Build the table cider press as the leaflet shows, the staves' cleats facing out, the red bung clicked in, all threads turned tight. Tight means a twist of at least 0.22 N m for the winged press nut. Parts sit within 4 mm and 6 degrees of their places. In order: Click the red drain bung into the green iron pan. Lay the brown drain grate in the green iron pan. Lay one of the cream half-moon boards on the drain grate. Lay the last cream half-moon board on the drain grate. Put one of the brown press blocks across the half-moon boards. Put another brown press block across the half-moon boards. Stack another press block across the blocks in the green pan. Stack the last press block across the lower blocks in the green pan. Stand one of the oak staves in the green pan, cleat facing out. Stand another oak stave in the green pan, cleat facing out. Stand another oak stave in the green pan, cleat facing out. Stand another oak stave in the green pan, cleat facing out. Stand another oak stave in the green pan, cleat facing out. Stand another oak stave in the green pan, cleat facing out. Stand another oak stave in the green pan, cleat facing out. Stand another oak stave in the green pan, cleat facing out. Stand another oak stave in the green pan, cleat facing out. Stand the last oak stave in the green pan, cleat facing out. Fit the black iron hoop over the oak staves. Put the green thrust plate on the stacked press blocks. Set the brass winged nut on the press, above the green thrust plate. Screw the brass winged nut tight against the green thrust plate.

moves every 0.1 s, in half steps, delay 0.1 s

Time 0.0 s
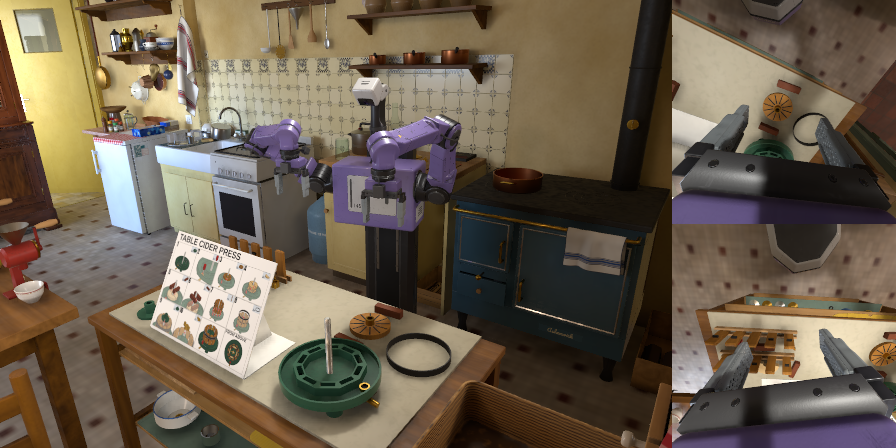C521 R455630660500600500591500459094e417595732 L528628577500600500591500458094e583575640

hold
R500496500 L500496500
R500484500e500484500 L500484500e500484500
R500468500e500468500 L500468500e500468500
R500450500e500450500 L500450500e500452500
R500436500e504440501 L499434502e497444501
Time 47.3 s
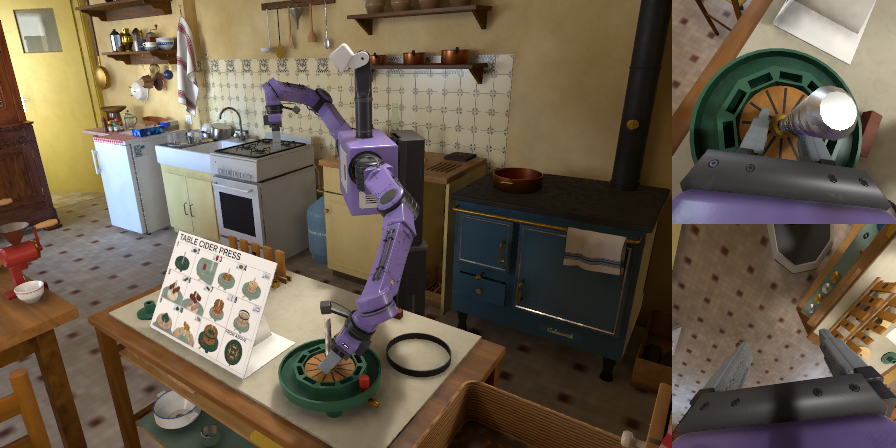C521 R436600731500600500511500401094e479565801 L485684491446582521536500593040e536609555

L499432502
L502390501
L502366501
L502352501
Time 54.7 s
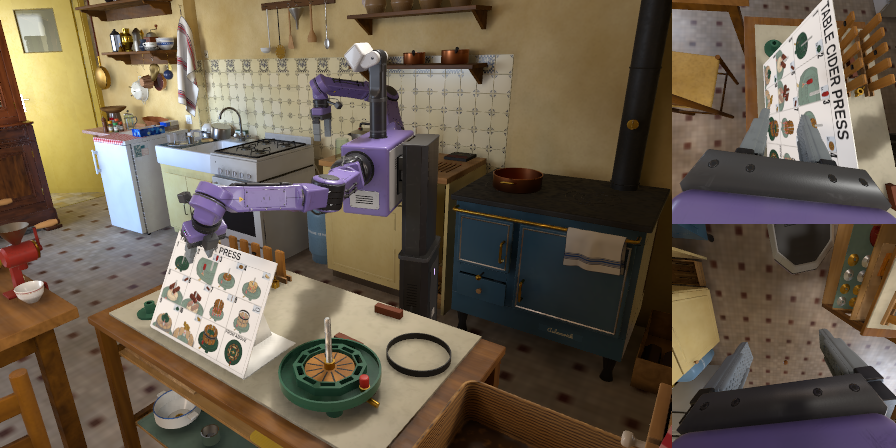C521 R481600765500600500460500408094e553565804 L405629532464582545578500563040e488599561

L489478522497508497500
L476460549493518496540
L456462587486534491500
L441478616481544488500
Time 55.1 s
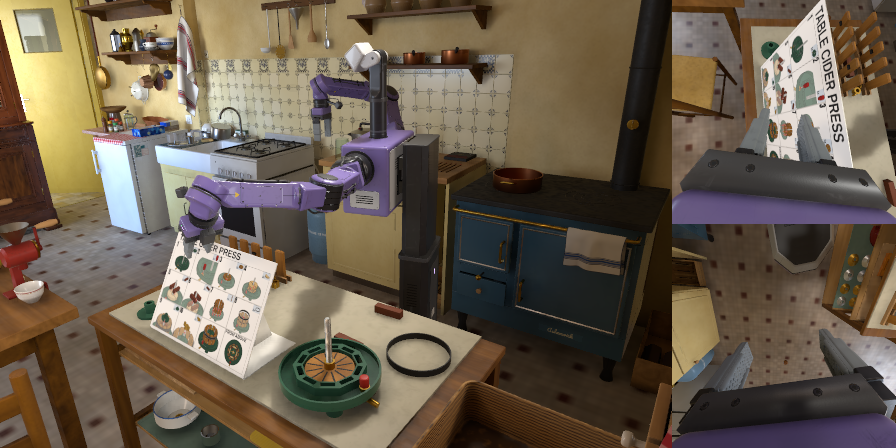C521 R481600765500600500460500408094e553565804 L402625538469584545582500557070e485599561

L431496634477552487500
L426506638476556488500
L426508638476556490500
Re498500499 L425508640475556494500e402518551
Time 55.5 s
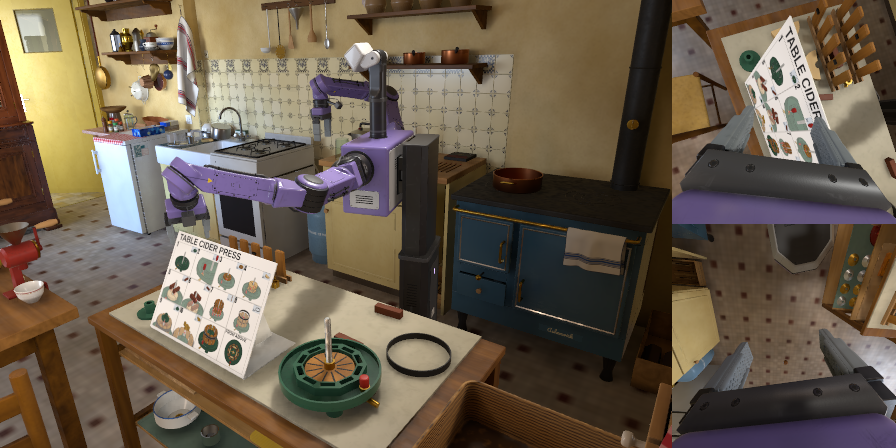C521 R481600765500600500460500408094e553565804 L393625556485590541594500534080e476600564

L424504642472556495500e408506559
L424502644471556497500e410492566
L420502643471556499500e407482578
L414506641472556502500e407480590
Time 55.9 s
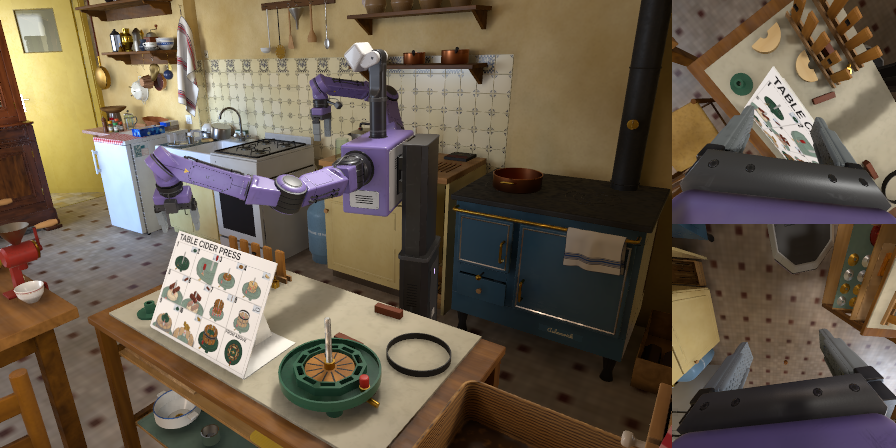C521 R481600765500600500460500408094e553565805 L379626581500596528600500500080e457602576

L413520636474556504500
L418538627475552507500
L435576608479544506500
L450610585484536505500
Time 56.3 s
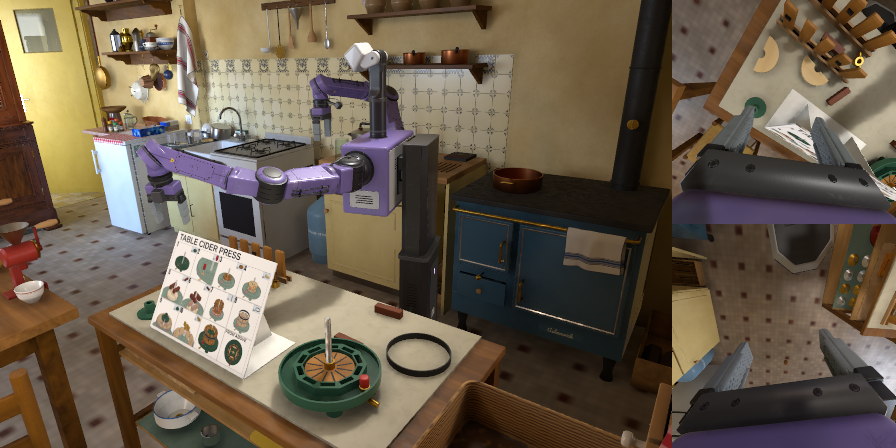C521 R481600765500600500460500408094e553565804 L366631602504599513596500472080e444600591

L466638563488528505500
L472652548490524505500e490560520
L474658542492520506500
L474660542492520506500
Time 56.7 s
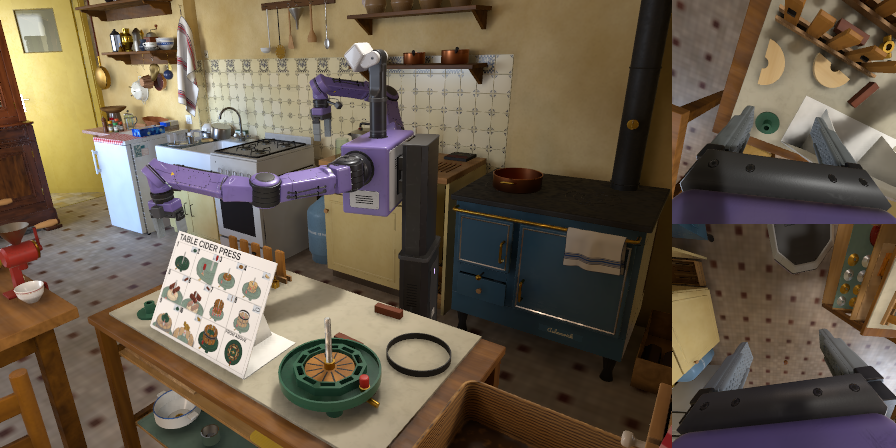C521 R481600765500600500460500408094e553565805 L361653611504600506591499458080e441608595

L474660544492518506500
L474658544492518506500
L475642538494516505500e483554560
L480618529494514505500
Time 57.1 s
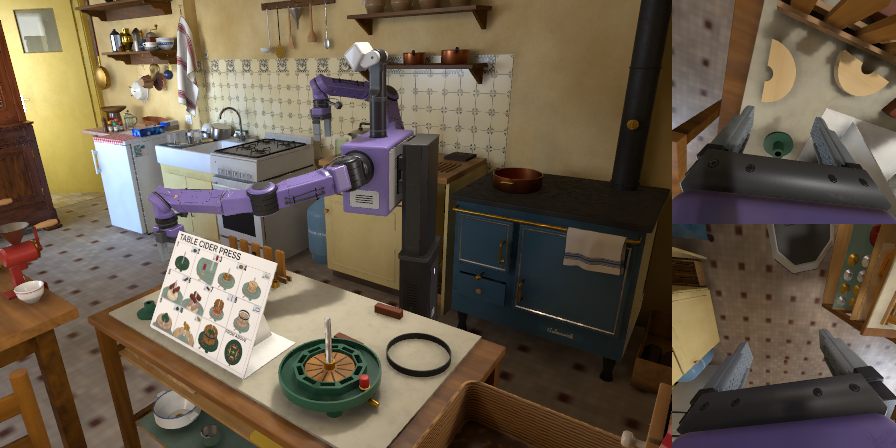C521 R481600765500600500460500408094e553565805 L356677619502600501586499449080e438616603

L488578517
L493542508
L497516501
hold
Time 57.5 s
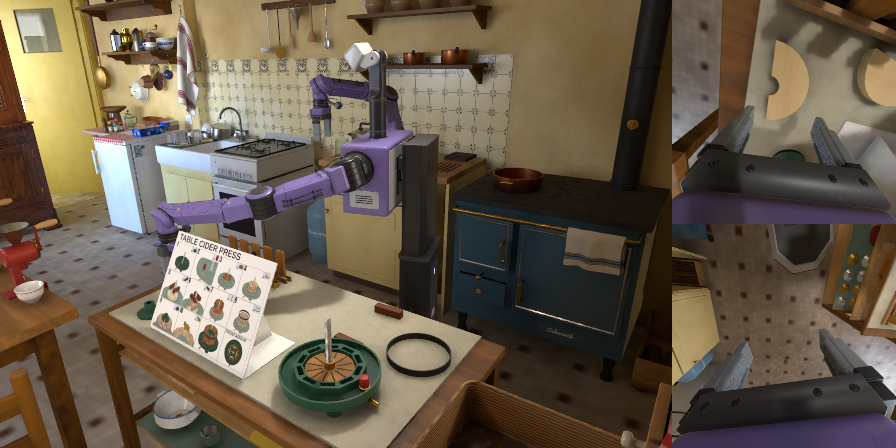C521 R481600765500600500460500408094e553565804 L355686621500600500584499446080e437620609

hold
hold
hold
L501522498
L501544498
